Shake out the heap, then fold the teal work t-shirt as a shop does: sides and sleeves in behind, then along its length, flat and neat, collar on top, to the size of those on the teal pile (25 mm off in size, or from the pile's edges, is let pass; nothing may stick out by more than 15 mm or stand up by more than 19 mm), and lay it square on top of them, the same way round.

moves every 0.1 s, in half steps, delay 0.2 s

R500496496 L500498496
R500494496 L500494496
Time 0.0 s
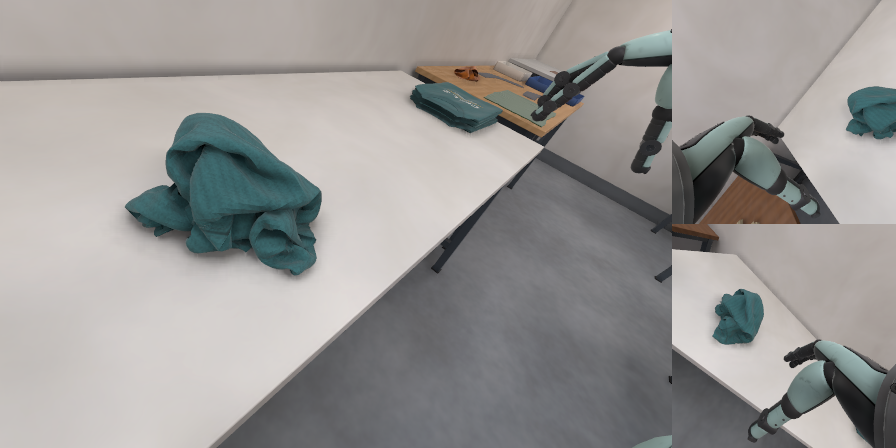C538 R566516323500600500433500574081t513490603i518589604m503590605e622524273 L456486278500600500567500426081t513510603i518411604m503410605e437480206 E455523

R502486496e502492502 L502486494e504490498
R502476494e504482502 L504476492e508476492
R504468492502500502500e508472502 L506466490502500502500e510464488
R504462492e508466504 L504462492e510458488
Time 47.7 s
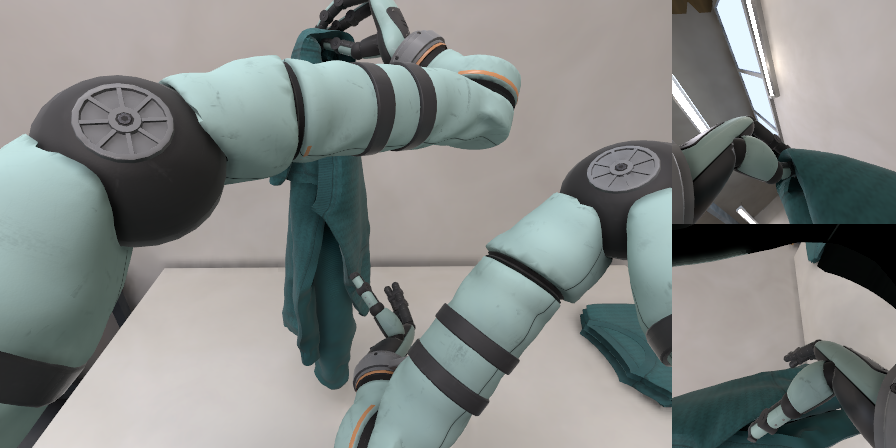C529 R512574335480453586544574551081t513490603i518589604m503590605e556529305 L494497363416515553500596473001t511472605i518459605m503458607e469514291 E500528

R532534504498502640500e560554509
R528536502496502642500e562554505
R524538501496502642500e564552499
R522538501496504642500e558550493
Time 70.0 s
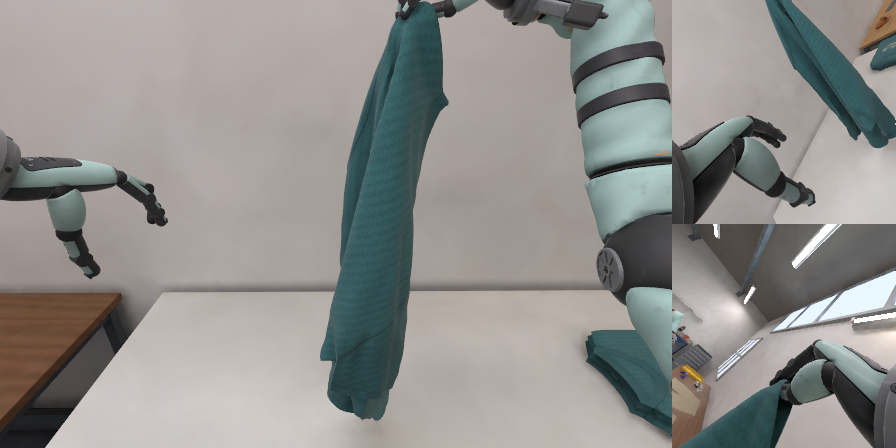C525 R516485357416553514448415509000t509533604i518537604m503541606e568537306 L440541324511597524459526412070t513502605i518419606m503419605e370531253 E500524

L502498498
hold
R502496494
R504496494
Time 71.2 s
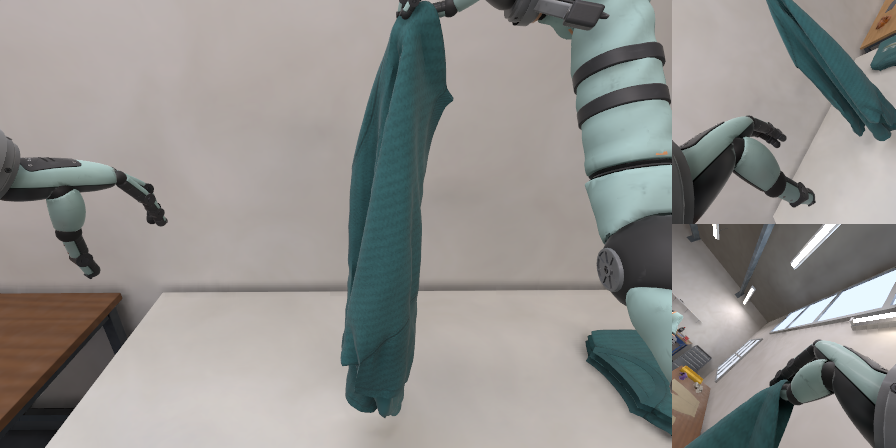C526 R517484357416553514448415509000t509533604i518537604m503541606e568537305 L440541324511597523459526412070t513502605i518419606m503419605e369531253 E500524

E500535
hold
hold
hold
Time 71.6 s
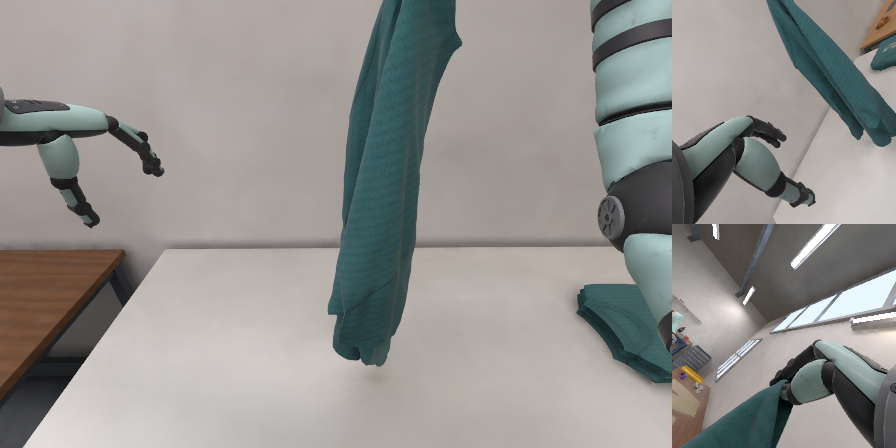C533 R517481358416553514448415509000t509533604i518537604m503541606e568534306 L440537325511597523460526412070t513502605i518419606m503419605e369528254 E500532

hold
hold
hold
hold
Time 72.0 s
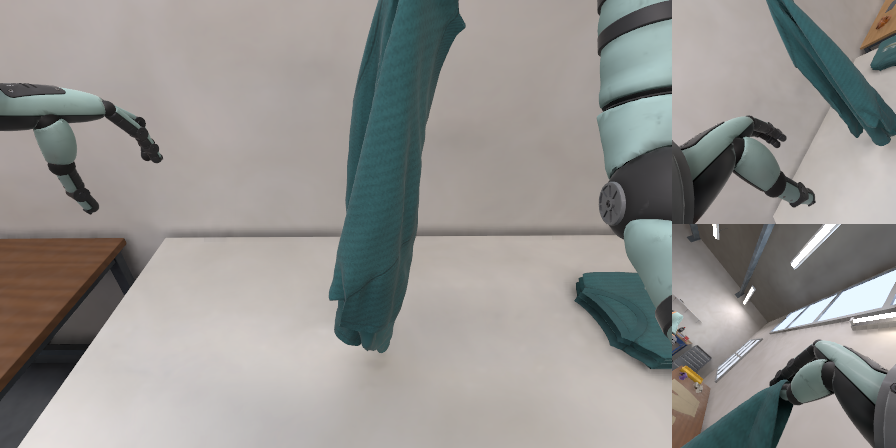C534 R517481358416553514448415509000t509533604i518537604m503541606e568534306 L440537325511597523460526412070t513502605i518419606m503419605e369527254 E500533

hold
hold
hold
hold
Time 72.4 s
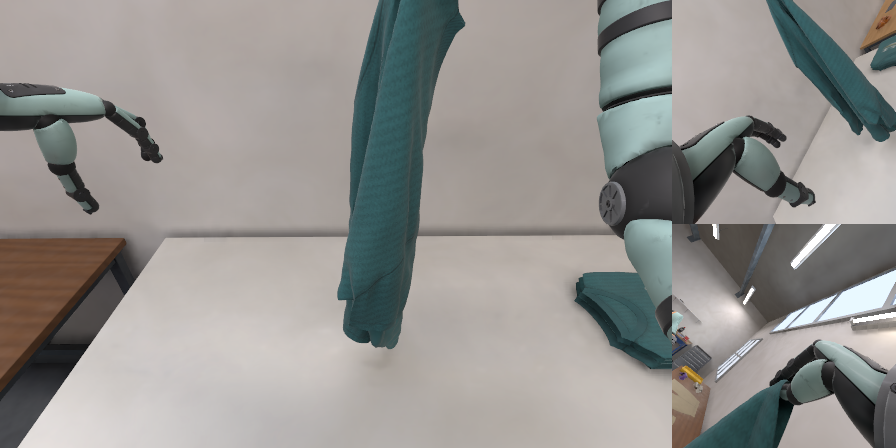C534 R517481358416553514448415509000t509533604i518537604m503541606e568534306 L440537325511597523460526412070t513502605i518419606m503419605e369527254 E500533

hold
hold
hold
hold
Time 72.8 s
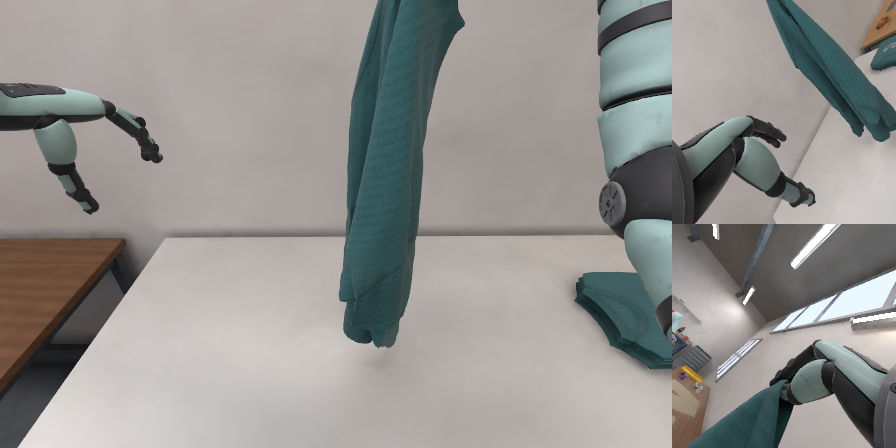C534 R517481358416553514448415509000t509533604i518537604m503541606e568534306 L440537325511597523460526412070t513502605i518419606m503419605e369527254 E500533

hold
hold
hold
hold
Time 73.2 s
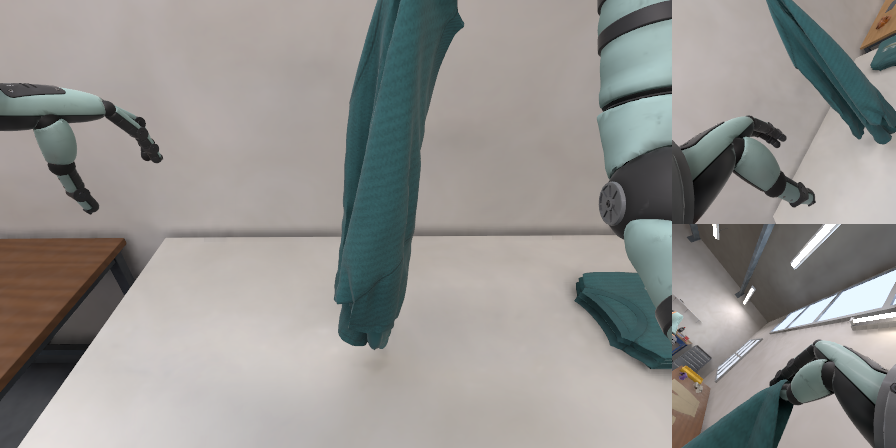C534 R517481358416553514448415509000t509533604i518537604m503541606e568534306 L440537325511597523460526412070t513502605i518419606m503419605e369527254 E500533

hold
hold
hold
hold
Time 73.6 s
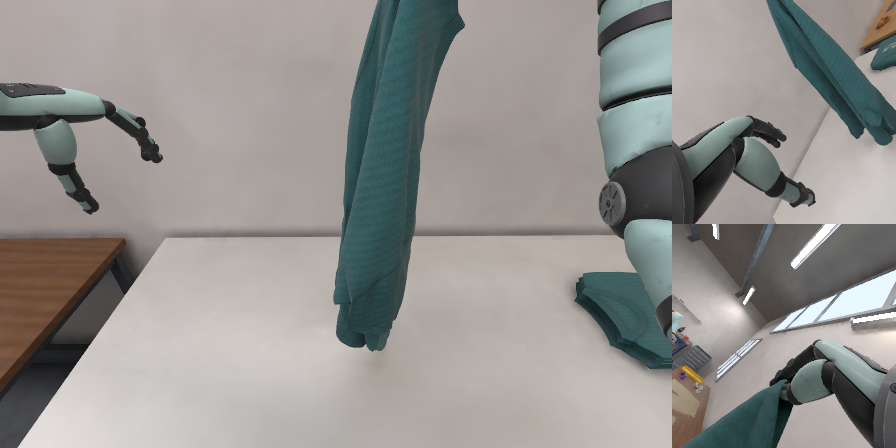C534 R517481358416553514448415509000t509533604i518537604m503541606e568534306 L440537325511597523460526412070t513502605i518419606m503419605e369527254 E500533

hold
hold
hold
hold
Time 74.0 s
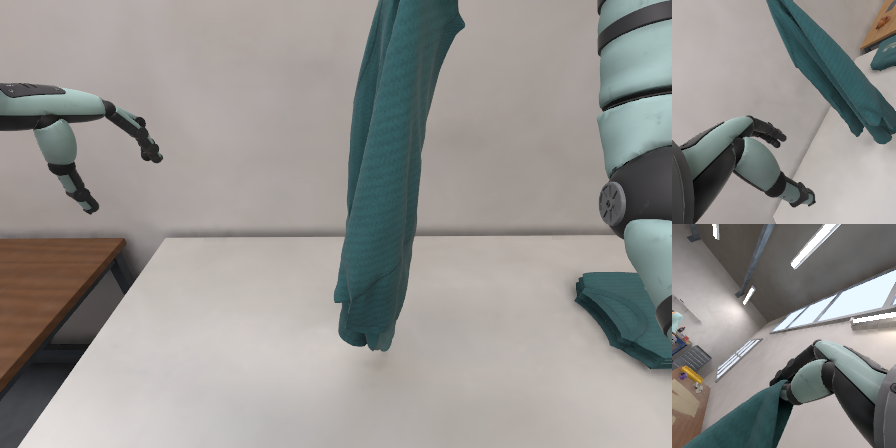C534 R517481358416553514448415509000t509533604i518537604m503541606e568534306 L440537325511597523460526412070t513502605i518419606m503419605e369527254 E500533

hold
hold
hold
hold
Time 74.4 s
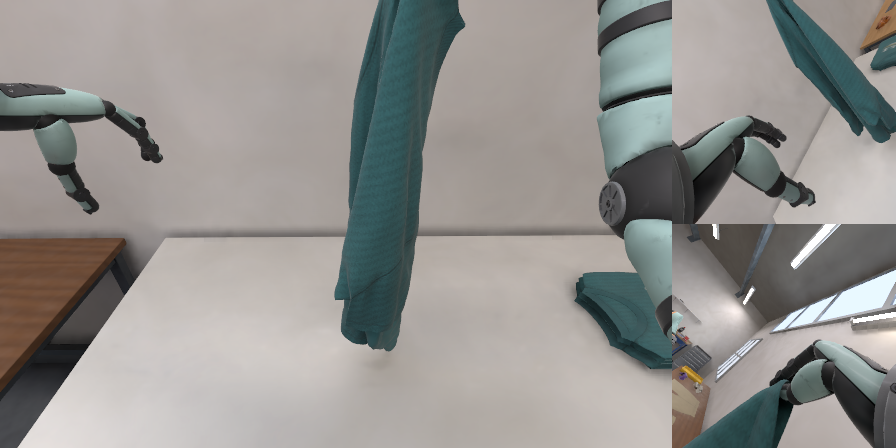C534 R517481358416553514448415509000t509533604i518537604m503541606e568534306 L440537325511597523460526412070t513502605i518419606m503419605e369527254 E500533

hold
hold
hold
hold
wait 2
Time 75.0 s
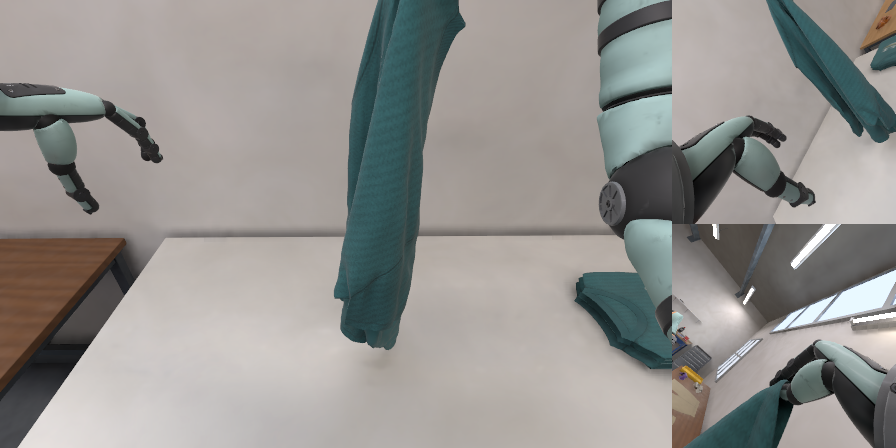C534 R517481358416553514448415509000t509533604i518537604m503541606e568534306 L440537325511597523460526412070t513502605i518419606m503419605e369527254 E500533

hold
hold
hold
hold
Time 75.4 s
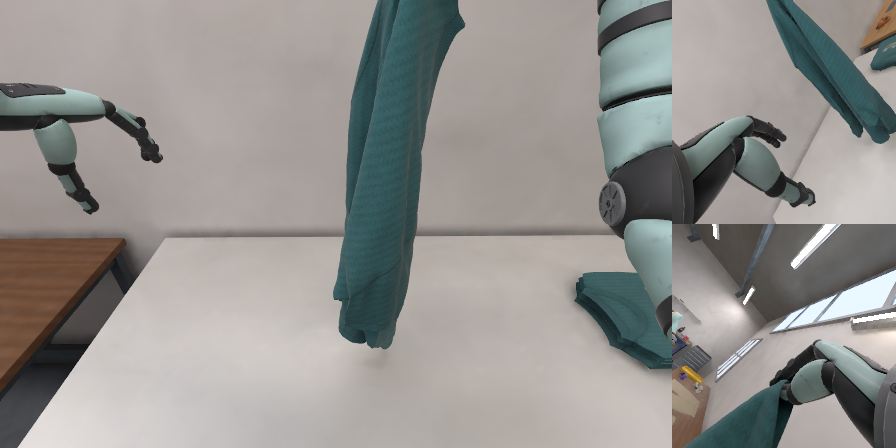C534 R517481358416553514448415509000t509533604i518537604m503541606e568534306 L440537325511597523460526412070t513502605i518419606m503419605e369527254 E500533

hold
hold
hold
hold
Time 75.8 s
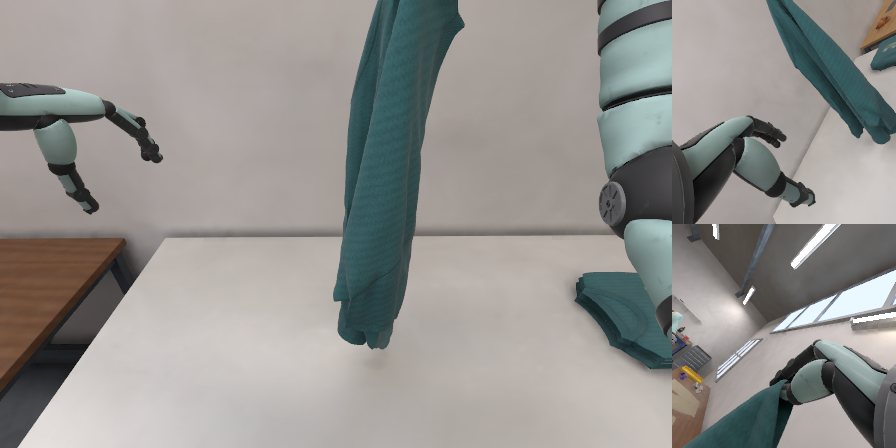C534 R517481358416553514448415509000t509533604i518537604m503541606e568534306 L440537325511597523460526412070t513502605i518419606m503419605e369527254 E500533

hold
hold
hold
hold
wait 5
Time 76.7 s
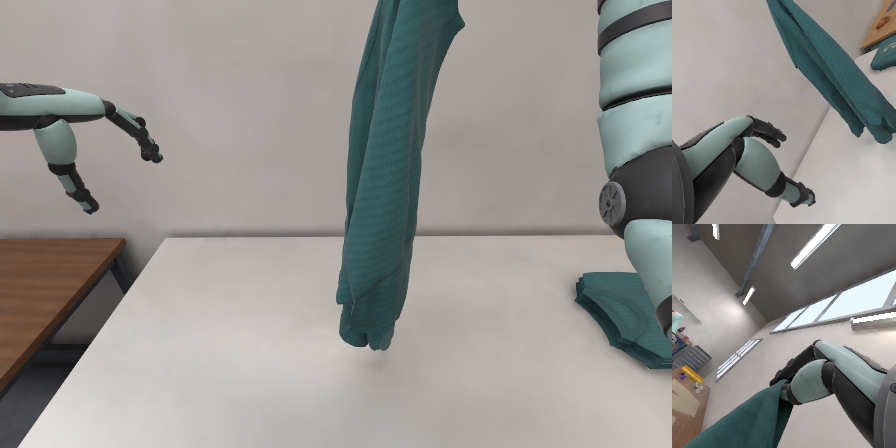C534 R517481358416553514448415509000t509533604i518537604m503541606e568534306 L440537325511597523460526412070t513502605i518419606m503419605e369527254 E500533

hold
hold
hold
hold
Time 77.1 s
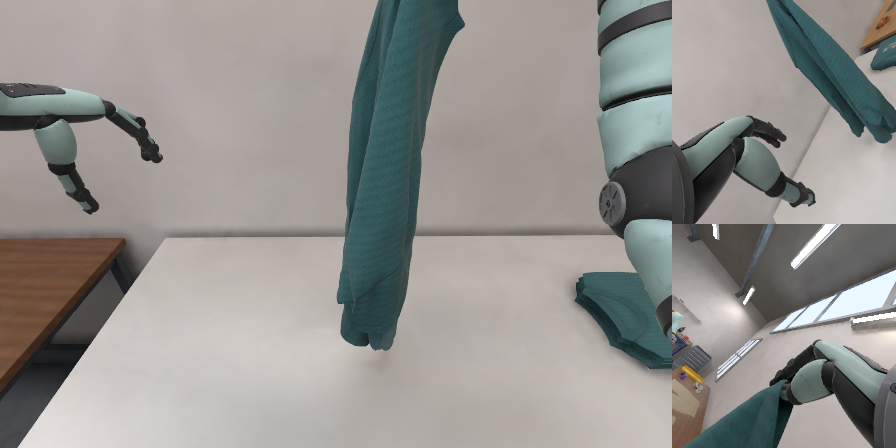C534 R517481358416553514448415509000t509533604i518537604m503541606e568534306 L440537325511597523460526412070t513502605i518419606m503419605e369527254 E500533

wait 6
R502496492500498500500 L498514500502502494500
R501494486500496500500 L492534502505502488500
R499492480500494500500 L486552505507502480500
R497490476500492500500 L483568509509502474500
R497490476500490500500 L485574509512502473500
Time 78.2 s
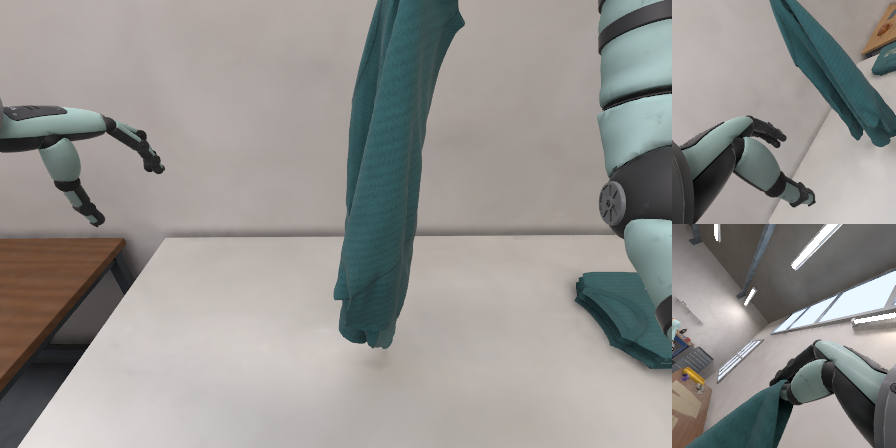C534 R516480356416553513448415508000t509533604i518537604m503541606e567534306 L439542326517595525460530413070t513502605i518419606m503419605e368529250 E500533

R497492478500490500500 L489572509512502473500
R499492478500490500500 L491570512512502473500
R499492478500490500500 L493568514512502473500
R501492482500492500500i497483490 L497558512509502476500
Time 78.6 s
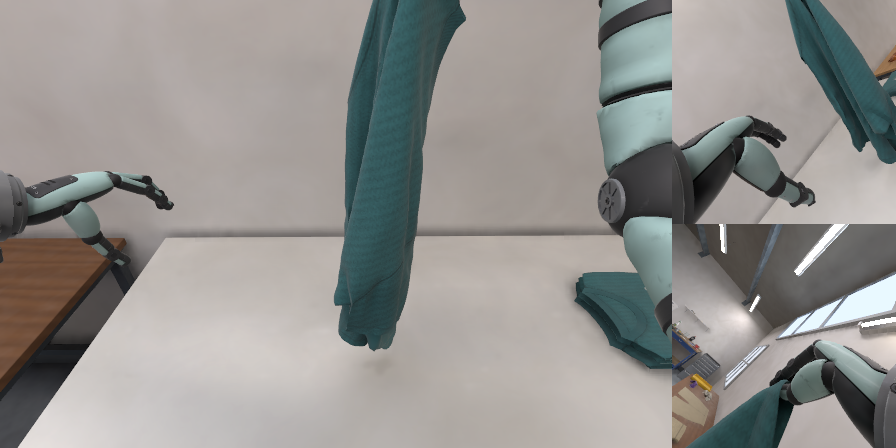C534 R515479352416553507447415504000t509533604i518537604m503541607e567533307 L437559329537588531467544416070t513502605i518419606m503419605e366530240 E500533

R501494484500494500500 L500548508509502480500
R501494484500494500500 L502544506507504482500
R499492482500492500500 L504550506509504480500
R499492480500492500500 L497558510511502477500
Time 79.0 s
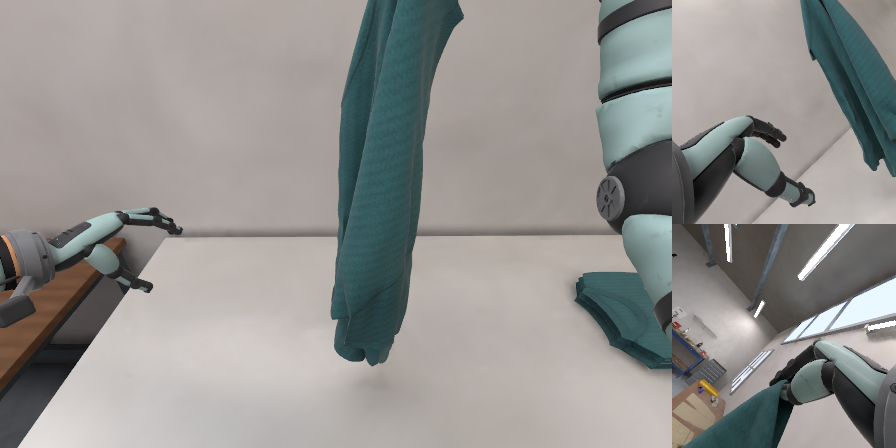C534 R514478348415553501447415501000t509533604i518537604m503541607e566532306 L436573332554577535474554420070t513502605i518419606m503419605e364536241 E500533

R497492480500492500500 L491564514505502474500
R497492478500490500500 L499564516499504474500
R499492480500490500500 L507562516495506476500e507574522
R501492480500490498500 L515560517489510477500e510556533
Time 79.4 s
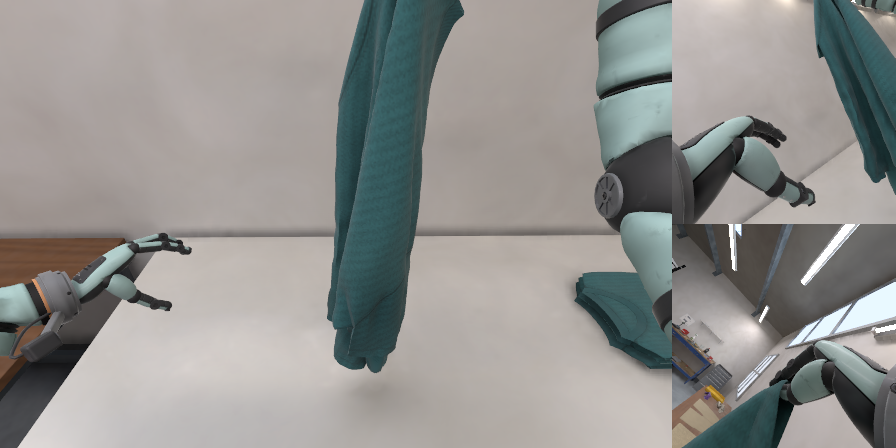C534 R513477344416554496446416498000t509533604i518537604m503542607e566531306 L437586336569564535483561423070t513502605i518419606m503419605e363560243 E500533

R501494480500490498500 L521558519487512477500e514542543
R499494482500490498500 L525556519487510477500e516540545
R499492482502490498500 L529556520487510479500e520544545
R497494480502490498500 L535556520487510477500
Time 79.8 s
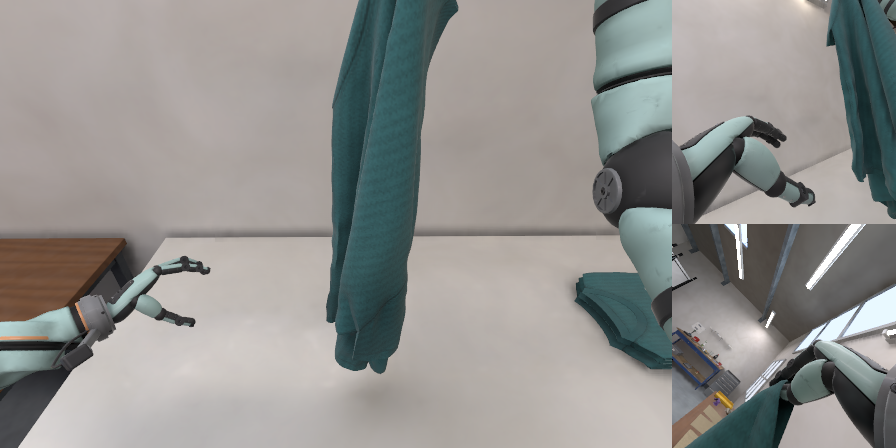C534 R512476340417555490446416493000t509533604i518537604m503542607e564529306 L441600340582553523487556418070t513502605i518419606m503419605e366572251 E500533

R497492480500490498500 L539552520485510477500
R499494480500490498500 L543552520485510477500
R499492480500490498500 L549550523487510477500
R499492482500490498500 L551550523487510479500
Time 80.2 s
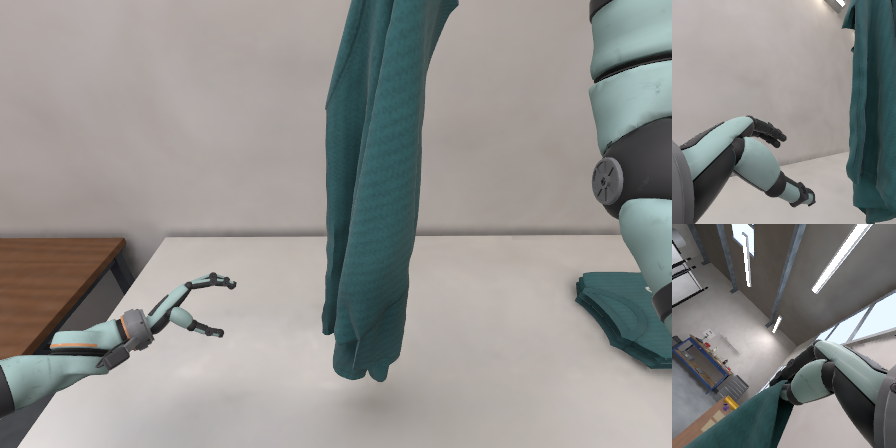C534 R511475337419556484445417489000t508533604i518537604m503542607e563528305 L449611344590541512489549414070t513502605i518419606m503419605e371580259 E500533

R501494486500492498500e482490497 L543540518489508483500
R501496488500494500500e482498499 L533528512493506488500
R499496490e490500499 L518514505496504492500
L508502500498500498500
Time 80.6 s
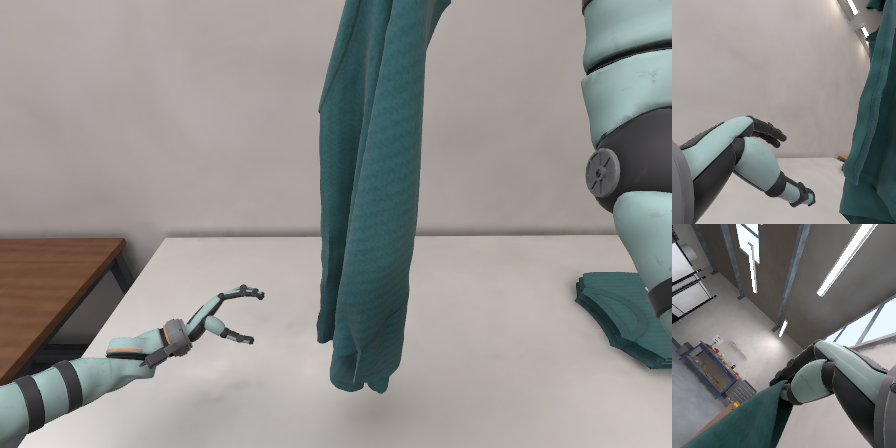C534 R510475334421557479445418486000t508533604i518537604m503542607e560526305 L458621348596528501489542410070t513502605i518419606m503419605e380590268 E500533

hold
hold
hold
hold
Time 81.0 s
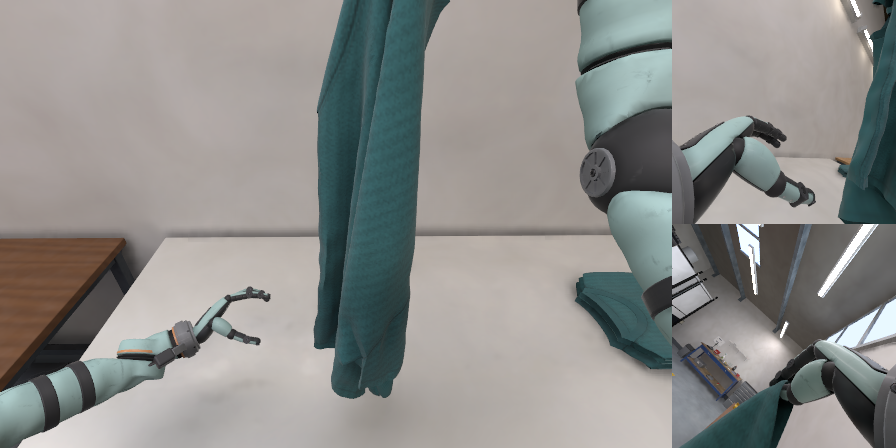C534 R510475334421557479445418485000t508533604i518537604m503542607e559526305 L460622348597526500489541409070t513502605i518419606m503419605e383592270 E500533

hold
hold
hold
L502496498
